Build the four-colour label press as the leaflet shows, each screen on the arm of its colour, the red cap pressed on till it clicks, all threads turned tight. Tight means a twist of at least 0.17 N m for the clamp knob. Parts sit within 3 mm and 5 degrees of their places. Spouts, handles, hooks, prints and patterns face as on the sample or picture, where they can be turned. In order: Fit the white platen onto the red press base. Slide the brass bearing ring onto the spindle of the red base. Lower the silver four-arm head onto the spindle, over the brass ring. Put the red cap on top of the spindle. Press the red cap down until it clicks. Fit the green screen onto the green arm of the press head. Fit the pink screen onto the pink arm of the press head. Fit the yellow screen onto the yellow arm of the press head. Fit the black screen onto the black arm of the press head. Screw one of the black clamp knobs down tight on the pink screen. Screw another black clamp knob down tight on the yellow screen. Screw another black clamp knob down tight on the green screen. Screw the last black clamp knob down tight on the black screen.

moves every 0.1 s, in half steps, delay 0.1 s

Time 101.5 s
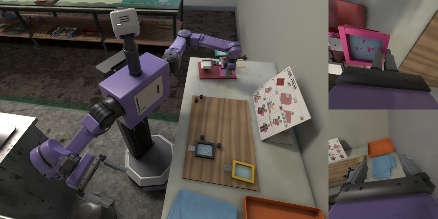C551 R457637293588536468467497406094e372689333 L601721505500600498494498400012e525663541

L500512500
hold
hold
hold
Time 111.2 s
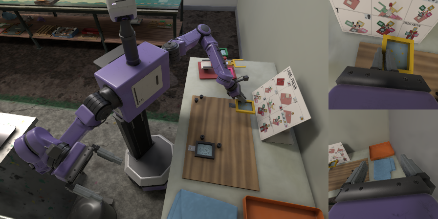C551 R457621293588536468467497406094e372673332 L612715445567573486480500402012e548648528

L529490635
L531490635500494500500
L531492635500494500500
L530492633500494500500
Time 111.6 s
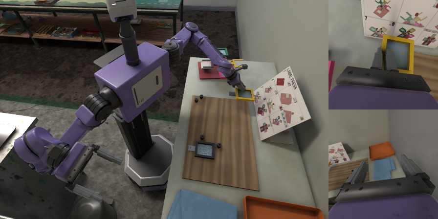C551 R457621293588536468467497406094e372673332 L617713469567573488482500402012e531650539

L530492633500494500500
L530492633500494500500
L529494635500494500500
L529496635501494498500e465488508
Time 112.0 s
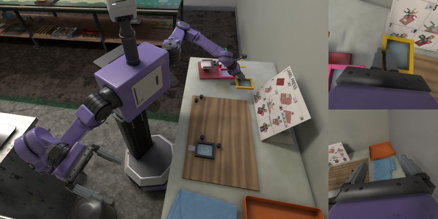C551 R457621293588536468467497406094e372673332 L623712492567573490486500401012e519649543

L529496635
L530496633501494498500
L530498633500494500500
L530500633500494500500
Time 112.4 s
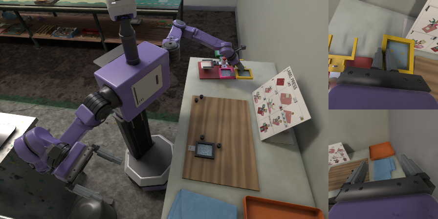C551 R457621293588536468467497406094e372673333 L628711516568573492488500401012e514647544

L528500632
L526502625500496500500
L524504613500496500500
L523508600500496500500
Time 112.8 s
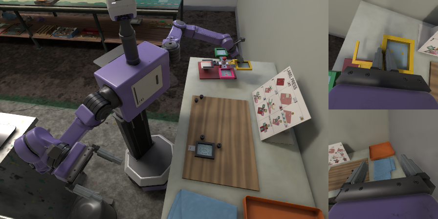C551 R457621293588536468467497406094e372673333 L633711539568573494491500400012e515648544

L519508586501496498500
L515514568
L511516551
L506512530502498501500
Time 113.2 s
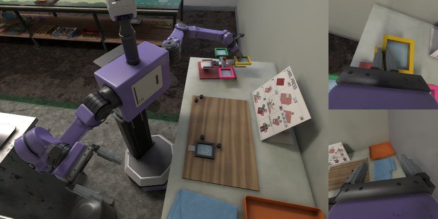C551 R457621293588536468467497406094e372673333 L636713555568573495493500400012e519653543

hold
hold
hold
R498500499
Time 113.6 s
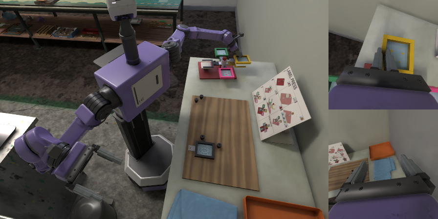C551 R458621293588536468467497406094e372673333 L637715559568573496494500400012e521654542

L498500499
L498504499
L497508501
L498510499
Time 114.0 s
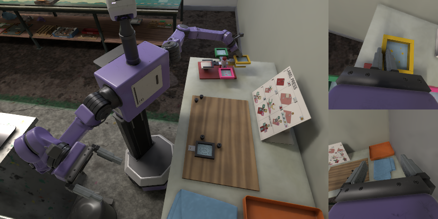C551 R457621293588536468467497406094e372673333 L637715559568573496494500400012e520654542

L498512499
L498514499
L500514500
L500516500
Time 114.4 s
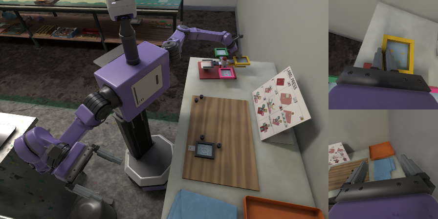C551 R457621293588536468467497406094e372673333 L637718559568573496494501400012e521655542

L500514500
L498514499
L498512499
hold
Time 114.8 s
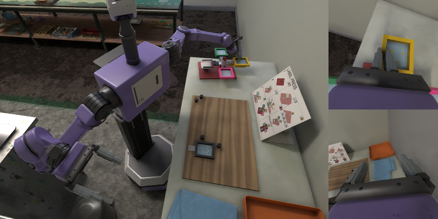C551 R457621293588536468467497406094e372673333 L637720559568573496494500400012e521656541

L500502500
hold
hold
L500500500500500500515
hold
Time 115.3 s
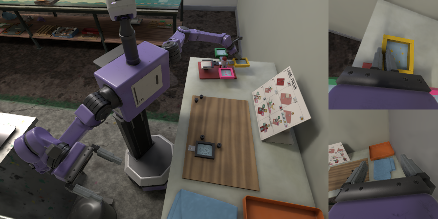C551 R457621293588536468467497406094e372673333 L637721559568573496494500400012e521656541

hold
hold
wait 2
L500474500
L497448490500504500500
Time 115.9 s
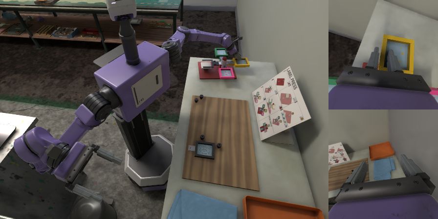C551 R457621293588536468467497406094e372673333 L637721559568573496494500400027e521656541

L491440456500512500500
L483450415500522500500e470472512
L476470382500530500500
L472482368500534500500
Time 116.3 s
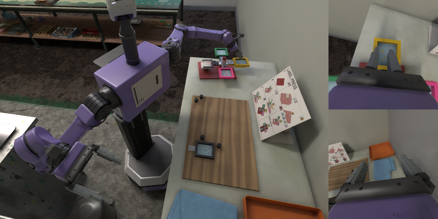C551 R457621293588536468467497406094e372673333 L635712550568573491486500401027e518653543

L468492362500536500500
L464498361499536502500
L460500361497536501500e486490503
L455502362497536501500e489494502
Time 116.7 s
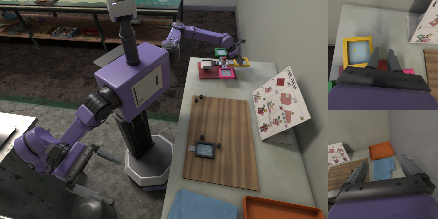C551 R457621293588536468467497406094e372673332 L629710526564573477466501406027e513651544

L453504363498536499500e493494502
L450504364500536500500
L447506367500534500500
L444506368499534502500
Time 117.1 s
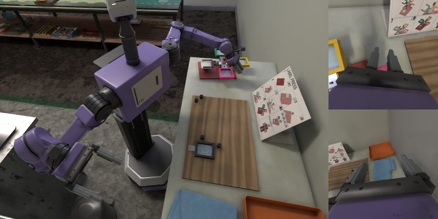C551 R457621293588536468467497406094e372673332 L621711502558573464447501415027e511649545

L440508369499534502500
L437508370499534502500
L437508372498534499500e523492496
L435510376498534499500
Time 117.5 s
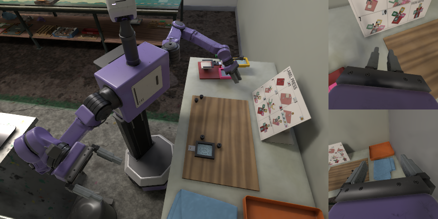C551 R457621293588536468467497406094e372673332 L611712479549573453431500428027e513649544

L431510376500534500500
L428510377499534502500
L428510379499532502500
L427512381499532502500
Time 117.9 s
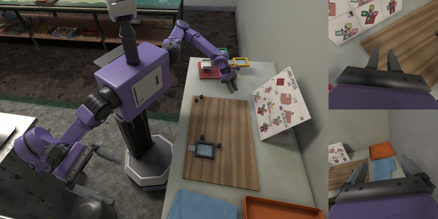C551 R457621293588536468467497406094e372673333 L599714458539573444418500443027e518648543

L424512382500532500500
L422512383500532500500
L419512385498530499500
L416512388498530499500
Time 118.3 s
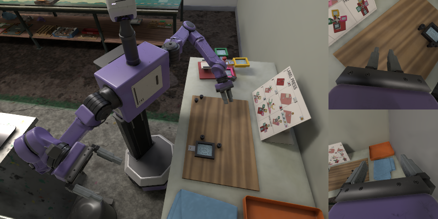C551 R457621293588536468467497406094e372673333 L586716437527574438408500460027e528648540

L415512390500530500500
L414514391500530500500
L413514391499530502500
L412516393499530502500
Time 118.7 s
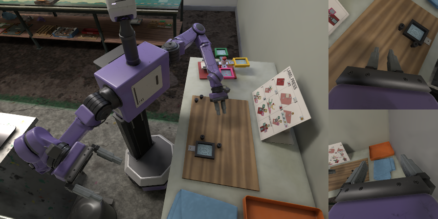C551 R457621293588536468467497406094e372673333 L571718417516573434403500477027e543649532

L411516394500530500500
L410518396500530500500e586500389
L408518398500528500500e577508384
L407520401499528502500
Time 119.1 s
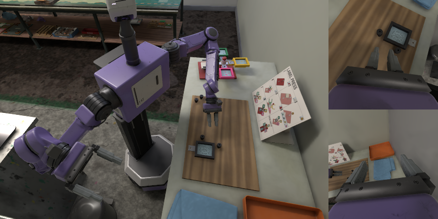C551 R457621293588536468467497406094e372673332 L556721398503574432400500495027e560648515

L413520408498526499500
L419522414498524499500
L429522427498520499500
L438522437500516500500
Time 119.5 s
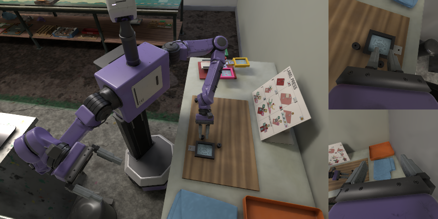C551 R457621293588536468467497406094e372673332 L540725382493573432401500511027e570650494

L454524453500512500500
L466526466500510500500
L481520482
hold
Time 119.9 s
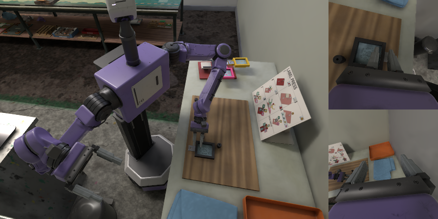C551 R457621293588536468467497406094e372673332 L532730374487573433402500519027e573654480

hold
hold
hold
L501520498
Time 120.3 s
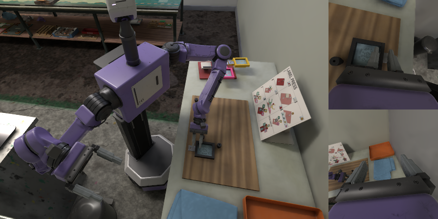C551 R457621293588536468467497406094e372673332 L531730373487573433402500519027e573655478

L501540498
L501544498
L502530501
hold
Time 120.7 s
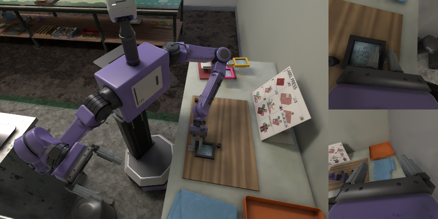C551 R457621293588536468467497406094e372673332 L532736373487573433402500519027e572658477

hold
L500500500
L500502500500500500473
hold
L500500500
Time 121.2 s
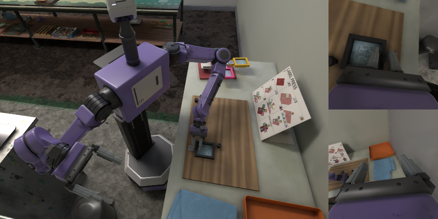C551 R457621293588536468467497406094e372673332 L532737373487573433402500519018e572659477

hold
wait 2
L504472501
L509444503500496500500e503472520
L527414514500486500500
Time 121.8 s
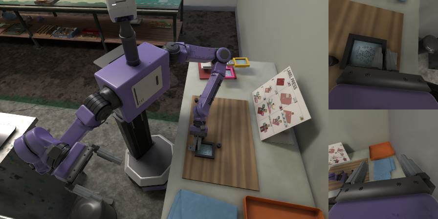C551 R457621293588536468467497406094e372673332 L532735373487573433402500519012e572658477

L543404529500476500500
L565406543500466500500
L580416549500458500500
L591432553500454500500
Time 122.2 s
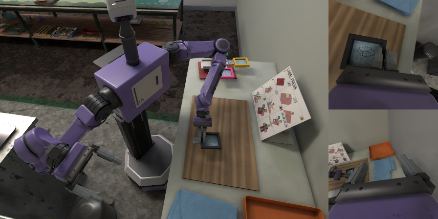C551 R457621293588536468467497406094e372673332 L540719378497573432400500504012e572651487

L595444554500452500500
L597454555500452500500
L598460558500452500500
L599466560500452500500
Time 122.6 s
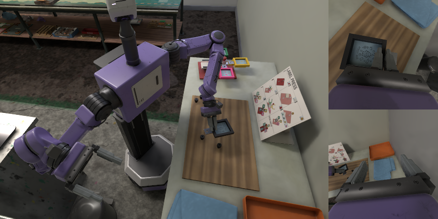C551 R457621293588536468467497406094e372673332 L556709388516573434403499476012e568647501

L598470564501452498500
L598472570501452498500
L596474576501452498500
L592478581500452500500
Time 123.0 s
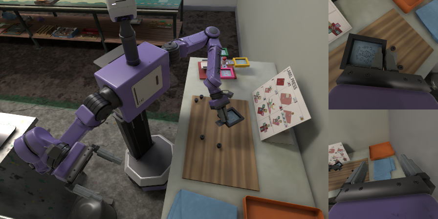C551 R457621293588536468467497406094e372673332 L573704399534573441414500449012e562646512

L586480585500452500500
L581482592501450498500
L575484596501450498500
L569486600501452498500
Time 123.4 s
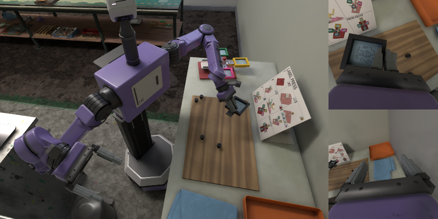C551 R457621293588536468467497406094e372673332 L588700415550573453432499427012e554646522

L564488603500452500500
L558488607500452500500
L553488611500452500500e452502538
L546490613503452499500
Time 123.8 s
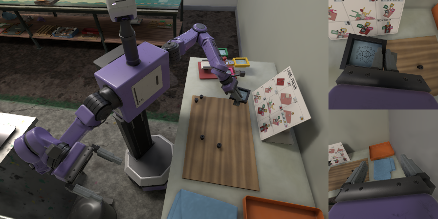C551 R457621293588536468467497406094e372673332 L599698433561573469456499410012e546648530

L539492615503452499500
L530494616503452499500
L523494615500450500500
L516494617500450500500
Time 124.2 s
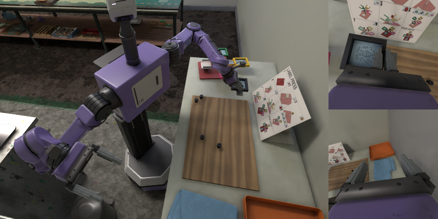C551 R457621293588536468467497406094e372673332 L605696452567573488483500402012e537649536

L513496616500452500500
L504498615502452501500
L498498614503452499500
L491500612503452499500
